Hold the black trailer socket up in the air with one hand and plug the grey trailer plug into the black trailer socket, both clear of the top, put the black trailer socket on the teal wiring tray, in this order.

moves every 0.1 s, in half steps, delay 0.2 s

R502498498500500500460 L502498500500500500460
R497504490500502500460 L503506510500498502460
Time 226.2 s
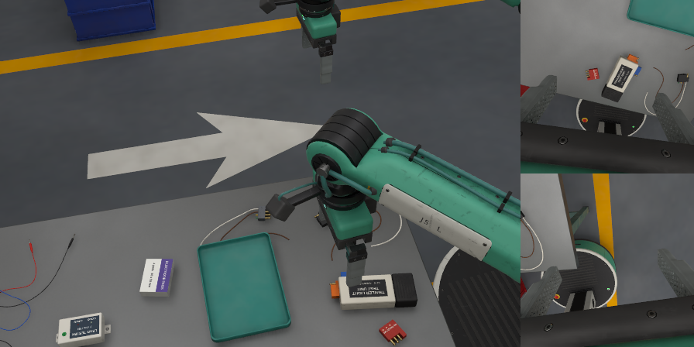C549 R512705495500600500475500597110e557664575 L514693375499600500475500597110e592651325

R488512477500504498460 L505520529499498508460
R478524462502504496475 L505534549497496512500
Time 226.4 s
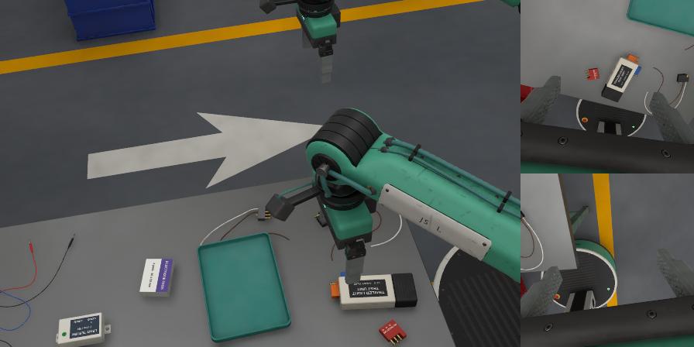C549 R512705494500600500475500597097e557664575 L514694375499600500475500597091e592651325

R467532449503506494500 L504544567495494516500
R462540438501508492500 L505552579494492518500
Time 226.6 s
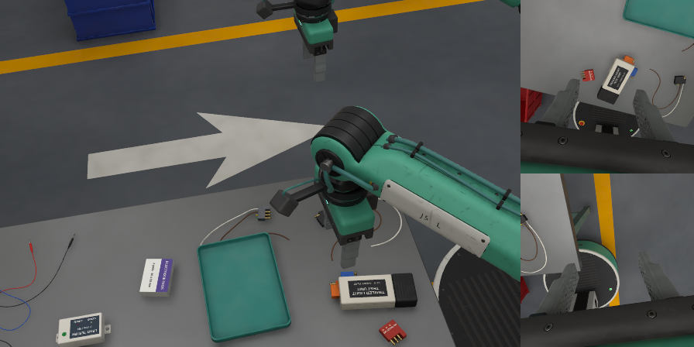C549 R510707491501600500476500597061e555664573 L514696379496600499474500596062e592651325

R460544434501510492500 L506558583494492520500e473506530
R458546432501510492500 L508558583494492520500e470504537
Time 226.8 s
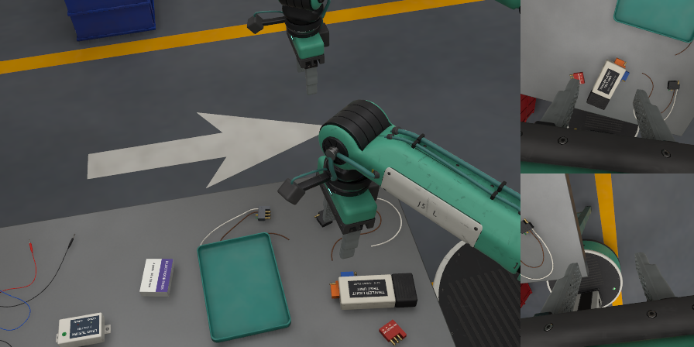C549 R507710487503600501478499598062e551665567 L514700385492600497472501596062e590652326

R458546432501508492500 L508556583494492520500e466508543
R458546432501508492500 L506560583494492520500e461512551
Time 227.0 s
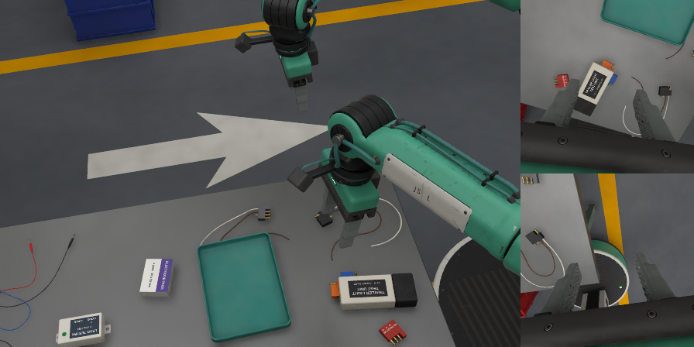C549 R501716478508600502482500598062e546666560 L514708396483598494468501595062e588653329

R460548434501510494500 L506560581494492520500e460512557
R460552436501510494500 L507562579494492520500e460516560
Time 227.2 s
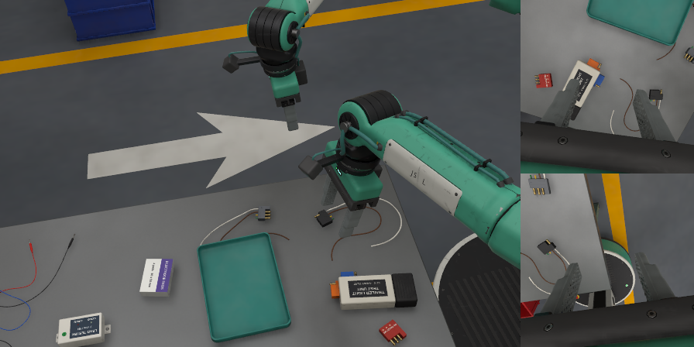C549 R496722471511599502485500599062e541668551 L515715405476597491465501594062e584653334

R462552438501510494500 L507562577492492519500e457520570
R462556438501508494500 L507564575492492517500e459520576
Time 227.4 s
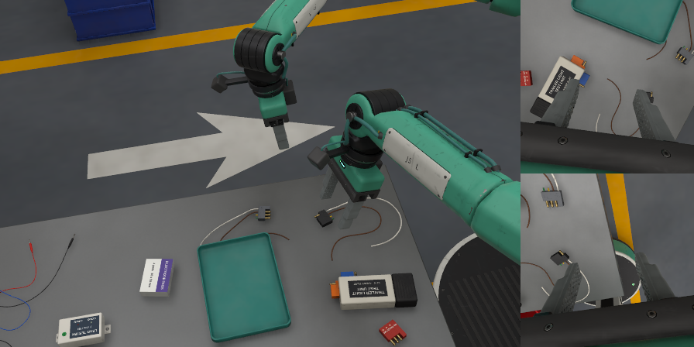C549 R493726465514599502488500599062e537670543 L515720412471595488463500593062e580654340

R463560440501508494500 L507568573492492517500
R467560445499508494500 L506570567492492519500
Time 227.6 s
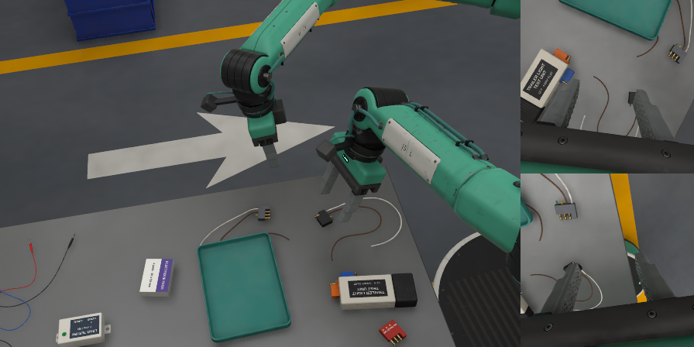C549 R488731458517599502492500600062e534673534 L516727420465592485460500592062e575656347

R472560451499508494500 L506570561492492519500
R479556464501508494500 L505564549493494515500
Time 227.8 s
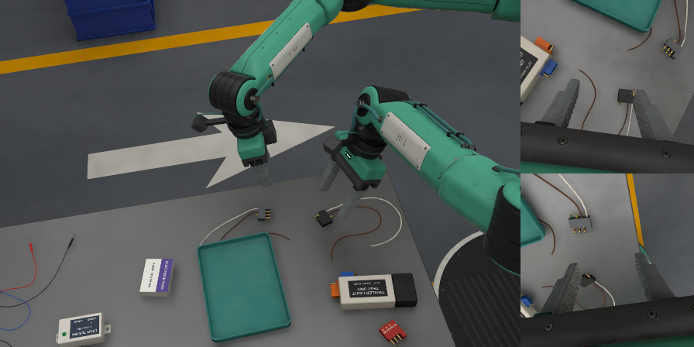C549 R483740450520598501496500600062e532677525 L516736430459589480456500590062e571658356

R486550475500506496500 L505560535493494513500
R493540485500506498500 L502548520495496510500e488528541
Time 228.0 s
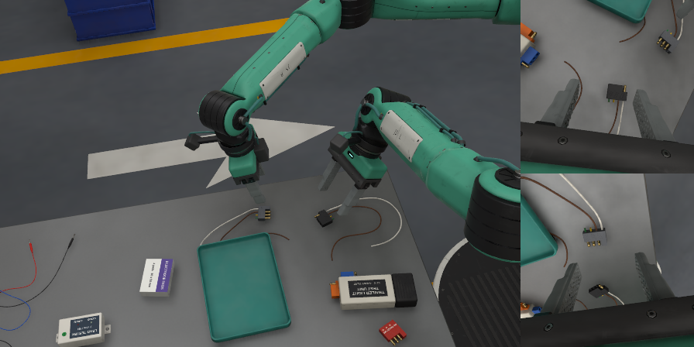C549 R480747446523597500498500600062e531682516 L517744437454585476454500589062e567662364

R499532494 L503536510497498508500
R502520496500502500500 L502520502497498506500
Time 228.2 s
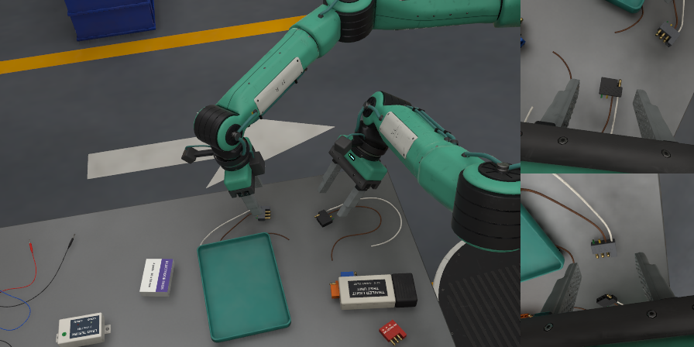C549 R479752443525597500501500600062e530685511 L517751440451583473452500588062e565667371

hold
L502500498
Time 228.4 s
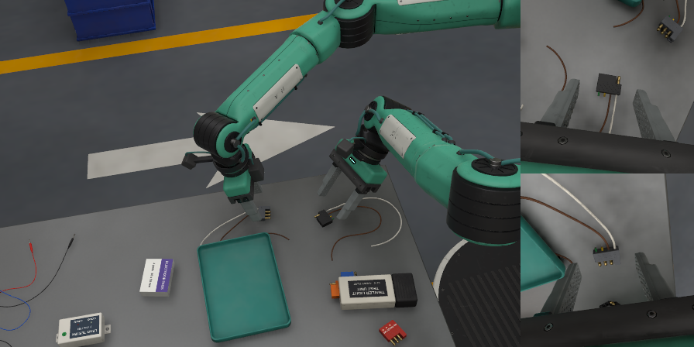C549 R479755443526597500502500600062e530688509 L517753441449581472451500587062e564668374

hold
hold
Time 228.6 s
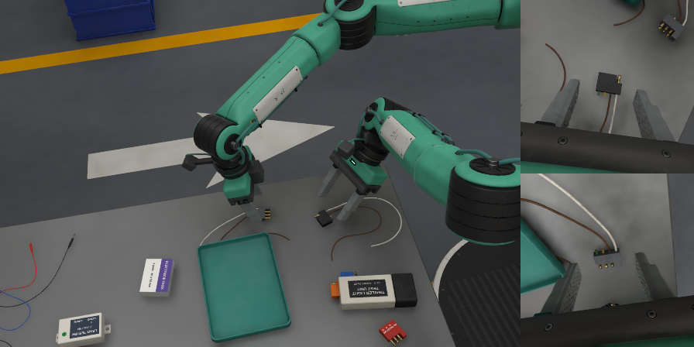C549 R479756443526597500502500600062e531688508 L517755441449581471451500587062e564669375

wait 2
R504496498 L502496496
R504494498
hold
